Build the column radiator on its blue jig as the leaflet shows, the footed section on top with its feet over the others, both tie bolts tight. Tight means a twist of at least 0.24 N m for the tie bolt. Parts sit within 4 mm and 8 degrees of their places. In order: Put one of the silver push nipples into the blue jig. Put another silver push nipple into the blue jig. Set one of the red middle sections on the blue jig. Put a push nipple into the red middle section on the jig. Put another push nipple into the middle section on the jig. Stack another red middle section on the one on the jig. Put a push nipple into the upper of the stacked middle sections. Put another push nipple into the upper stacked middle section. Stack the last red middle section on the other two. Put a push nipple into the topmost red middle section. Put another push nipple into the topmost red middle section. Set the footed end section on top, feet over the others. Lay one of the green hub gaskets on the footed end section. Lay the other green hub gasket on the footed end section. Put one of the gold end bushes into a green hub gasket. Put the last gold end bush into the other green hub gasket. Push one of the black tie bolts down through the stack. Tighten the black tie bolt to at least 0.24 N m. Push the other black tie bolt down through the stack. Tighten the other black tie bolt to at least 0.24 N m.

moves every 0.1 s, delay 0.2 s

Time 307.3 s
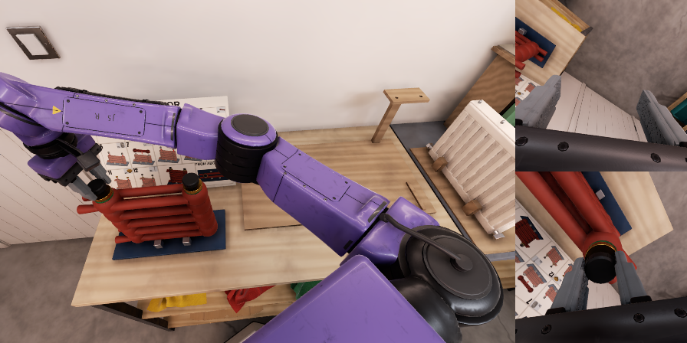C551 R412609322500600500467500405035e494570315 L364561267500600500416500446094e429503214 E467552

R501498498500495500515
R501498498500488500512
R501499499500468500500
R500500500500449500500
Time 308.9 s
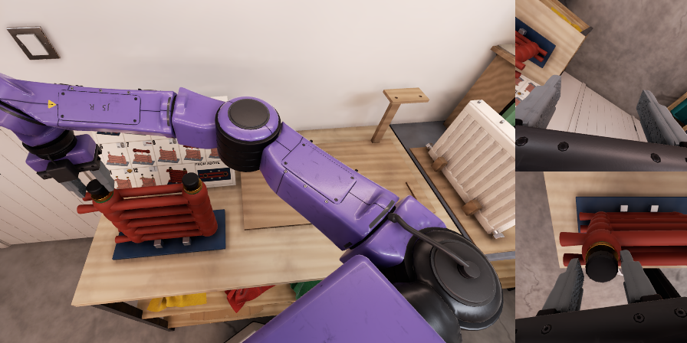C551 R412608322500600500588500547047e495562315 L363561267500600500416500446094e429503214 E467552

R500500500500430500500
R500499500500430500500
R501499500500430500500
R500500500500430500500
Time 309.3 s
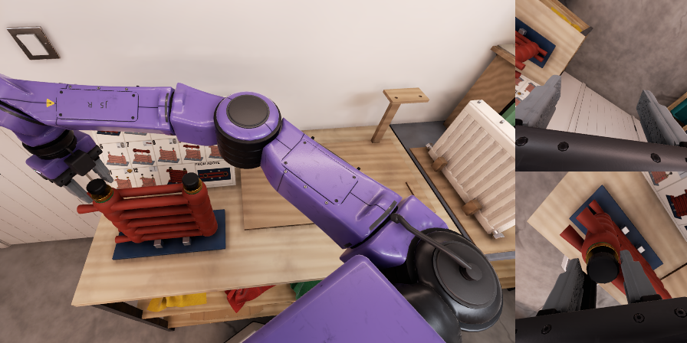C551 R412608321500600500524500597047e495560315 L363561267500600500416500446094e429503214 E467552

R500500500500430500500
R500500500500430500500
R500500500500430500500
R500500500500430500500
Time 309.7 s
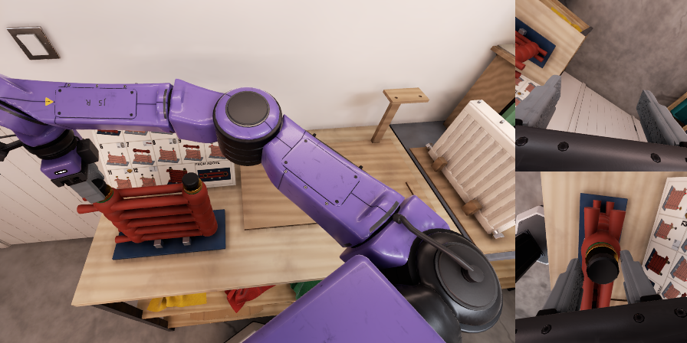C551 R412608322500600500443500583047e495558314 L363561267500600500416500446094e429503214 E467552

R501499500500430500500e500500501
R501499500500430500500
R501500500500430499500
R500500500500435499479
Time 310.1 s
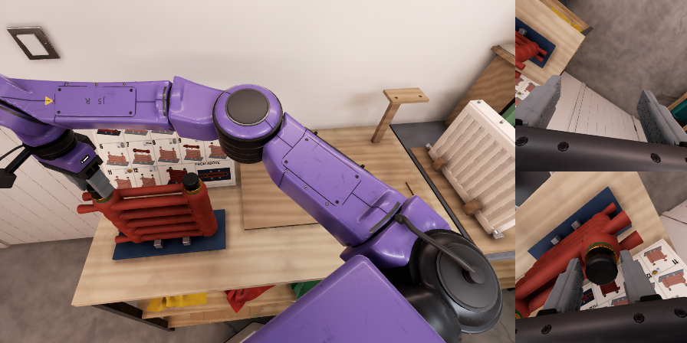C551 R412608321499600500401499513047e496557315 L363561267500600500416500446094e429503215 E467552

R500500500500458499500
R500500500500487500500
R499500500500523500500
R499500500500549500500
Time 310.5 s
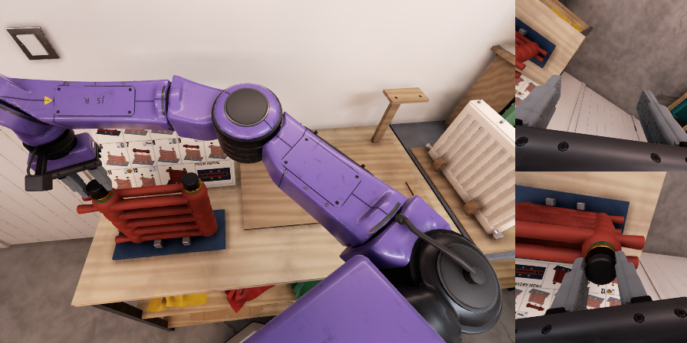C551 R412608322500600500409500458035e495557314 L363561267500600500416500446094e429503214 E467552

R499500500500565500500
R500500500500570500500
R500500500500570501500
R500499500500570501500
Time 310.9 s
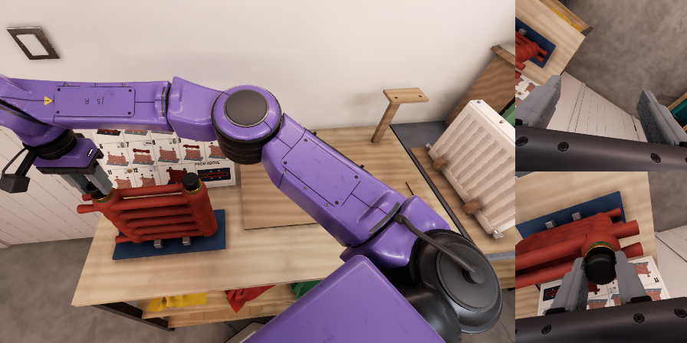C551 R412608322500600500402500522035e495557314 L363561267500600500416500446094e429503215 E467552

R501499500500570501500
R501499500500570501500
R501499499500570500500
R501499499500570500500
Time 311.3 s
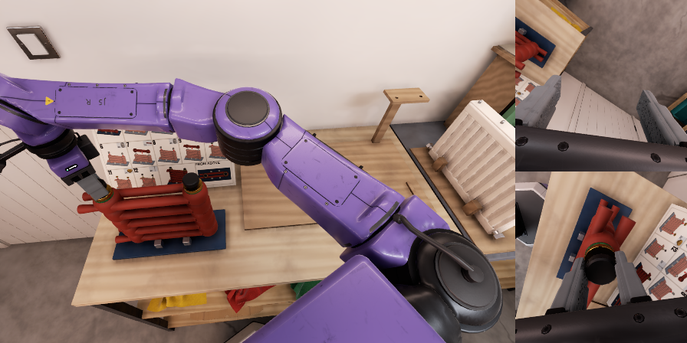C551 R412608322500600500451500587035e496559314 L364561267500600500416500446094e430503214 E467552

R501499499500570500500
R501499498500570500500
R501499498500570500500e501509502
R501499498500570500500
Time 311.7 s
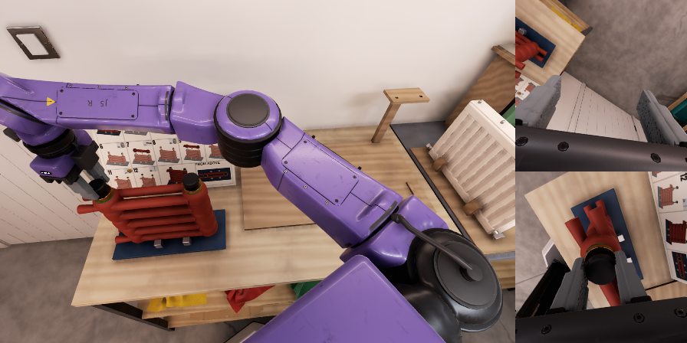C551 R412609322500600500532500595035e495560314 L364561267500600500416500446094e429503214 E467552

R501499497500570500500
R501499497500570500500
R501499497500570500500
R501499497500570500500
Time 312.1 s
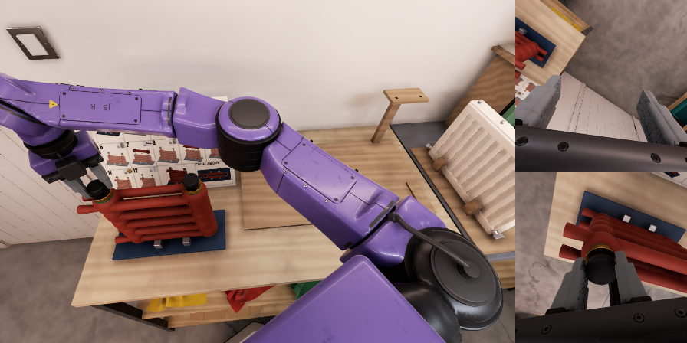C551 R412609322500600500592500539035e495563315 L363561267500600500416500446094e429503214 E467552

R500499496500570500500
R500499496500570500500
R500499496500570501500
R499499497500570501500
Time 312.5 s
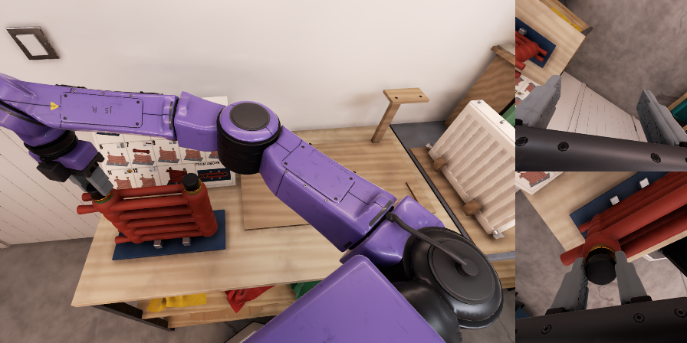C551 R412609322500600501591500458035e494565315 L363561267500600500416500446094e429503214 E467552

R499499497500570501500
R499499497500570501500
R498499497500570501500
R498499498500566501500
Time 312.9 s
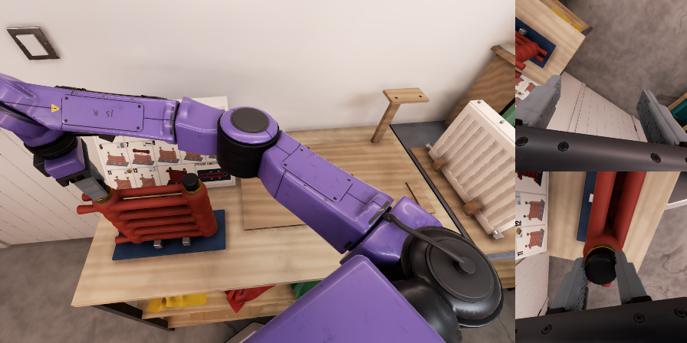C551 R412609322501600500529500404035e494567315 L363561267500600500416500446094e429503214 E467552

R498499498500547501500
hold
R498499498500507501500
hold
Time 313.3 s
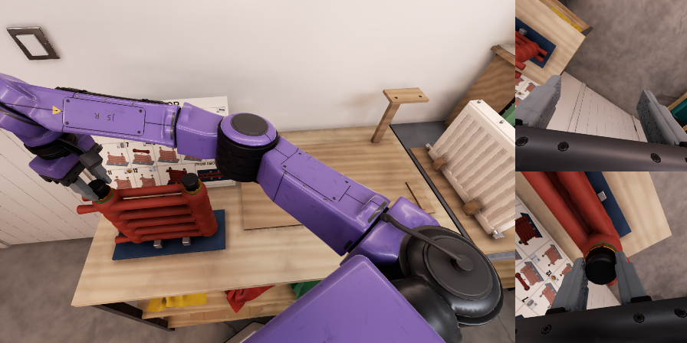C551 R412609322501600500468500405035e493569315 L363561267500600500416500446094e429503214 E467552

hold
R499500499500500500500
hold
hold
hold
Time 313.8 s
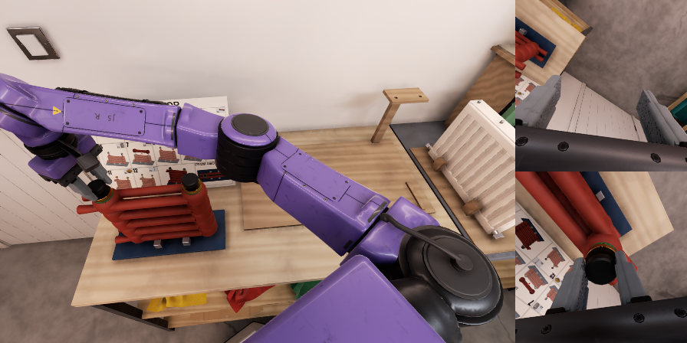C551 R412609322501600500467500406035e494569315 L363561267500600500416500446094e429503214 E467552

R499499499500495500514
R499499499500487500512
R499499499500468500500
R500499500500449500500
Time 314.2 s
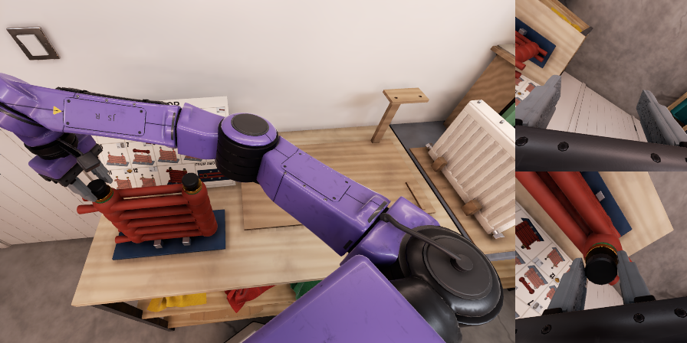C551 R412609322501600500471500404047e494569315 L363561267500600500416500446094e429503214 E467552

R500499500500435500500
R501499500500431500500
R500500500500430500500
R500500500500430500500
